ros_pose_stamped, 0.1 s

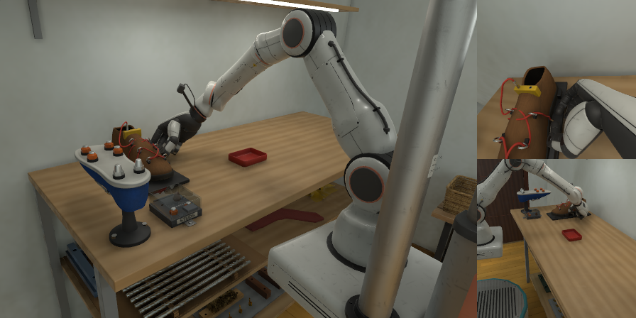R 723 229 32, -25 66 -71, 96 9 -25, 6, tips 24 47 154, 25 87 156, 9 62 105, -14 57 93, -30 55 84. Base. Camera -253 597 445, 75 -55 -37, -58 -82 4
pose: {position: {x: 0.7230, y: 0.2292, z: 0.0318}, orientation: {x: -0.656, y: -0.652, z: -0.156, w: 0.347}}
gripper: {position: 0.0058}
thumb: {thumb_x: 0.0242, thumb_y: 0.0473, thumb_z: 0.1541}
index: {index_x: 0.0249, index_y: 0.0873, index_z: 0.1563}
middle: {middle_x: 0.0093, middle_y: 0.0615, middle_z: 0.1049}
ring: {ring_x: -0.0137, ring_y: 0.0570, ring_z: 0.0933}
little: {little_x: -0.0303, little_y: 0.0554, little_z: 0.0844}
base: {forward: 0.0000, left: 0.0000, turn_left: 0.000}

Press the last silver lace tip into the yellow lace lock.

pose: {position: {x: 0.7225, y: 0.2315, z: 0.0297}, orientation: {x: -0.655, y: -0.652, z: -0.156, w: 0.347}}
gripper: {position: 0.0055}
thumb: {thumb_x: 0.0242, thumb_y: 0.0476, thumb_z: 0.1543}
index: {index_x: 0.0249, index_y: 0.0866, index_z: 0.1565}
middle: {middle_x: 0.0093, middle_y: 0.0622, middle_z: 0.1055}
ring: {ring_x: -0.0147, ring_y: 0.0570, ring_z: 0.0938}
little: {little_x: -0.0292, little_y: 0.0552, little_z: 0.0847}
base: {forward: 0.0001, left: 0.0000, turn_left: 0.000}
